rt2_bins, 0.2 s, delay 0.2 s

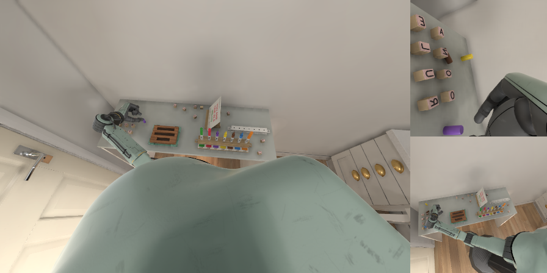R 743 29 70, -1 -58 -82, 98 -15 10, 11, tips 19 35 149, 20 78 150, 8 53 90, -13 48 80. Base. Head -33 62. Camera 84 -35 775, 39 -25 -88, -54 -84 0

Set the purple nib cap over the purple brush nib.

0 129 128 118 128 127 128 230 128 128 128 128 128 128 128 128 128 128 128 128 128 128 128 128 128
